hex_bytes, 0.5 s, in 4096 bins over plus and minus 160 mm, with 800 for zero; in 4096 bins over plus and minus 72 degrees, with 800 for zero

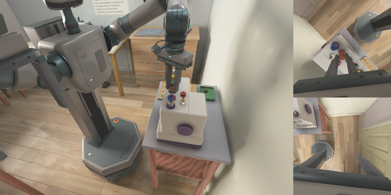R -248 221 188, 0 100 0, -44 0 -90, 128. L 85 383 493, 0 100 0, -69 0 72, 29. Base. Camera 693, -5 66 75, 100 7 0

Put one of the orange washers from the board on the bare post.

7FD8068018008008000008047FE805800800800D21800800800
